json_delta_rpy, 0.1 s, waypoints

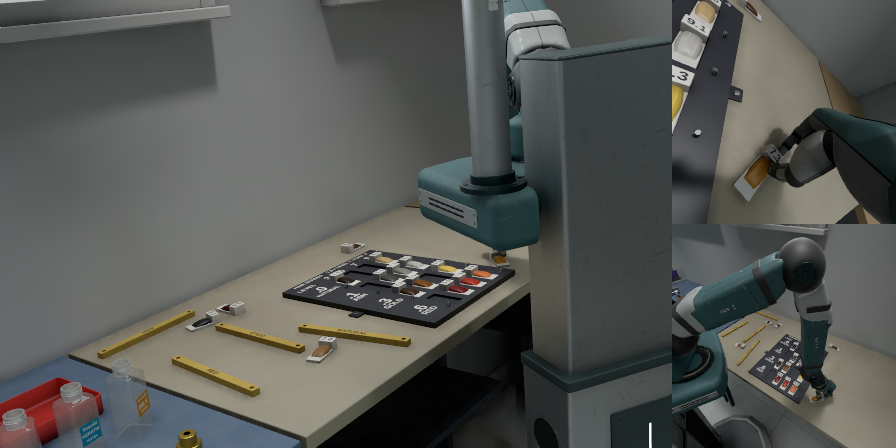R 503 -161 23, -12 -13 -98, 99 -13 -10, 6, tips 15 31 124, 16 60 125, 7 44 65. Base. Camera -978 708 582, 92 -31 -26, -34 -93 -11

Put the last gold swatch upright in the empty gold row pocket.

{"arm": {"position": {"x": -0.2, "y": 1.2, "z": -0.7}, "rotation": {"roll": -5.9, "pitch": 1.1, "yaw": 9.9}, "grip": 0.00, "thumb": {"thumb_x": 0.8, "thumb_y": 5.4, "thumb_z": -1.6}, "index": {"index_x": 1.0, "index_y": -5.0, "index_z": -1.7}, "middle": {"middle_x": -0.1, "middle_y": -0.1, "middle_z": -0.3}}, "base": {"forward": 1.0, "left": 0.0, "turn_left": 0.0}}
